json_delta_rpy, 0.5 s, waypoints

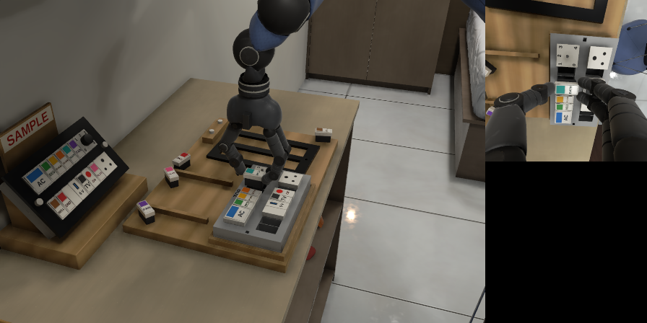R 728 8 118, -1 0 -100, -99 16 1, 40, tips 0 -31 176, 15 30 178, -15 31 178. Base. Camera 587 876 697, 16 -83 -54, -98 -18 -1

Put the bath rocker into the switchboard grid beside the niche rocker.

{"arm": {"position": {"x": 1.3, "y": -1.6, "z": -16.2}, "rotation": {"roll": -0.1, "pitch": -0.3, "yaw": -0.5}, "grip": 0.16, "thumb": {"thumb_x": 0.0, "thumb_y": 14.0, "thumb_z": -4.0}, "index": {"index_x": 0.0, "index_y": -11.0, "index_z": -3.0}, "middle": {"middle_x": 0.0, "middle_y": -11.0, "middle_z": -3.0}}, "base": {"forward": -0.2, "left": 0.6, "turn_left": 0.0}}
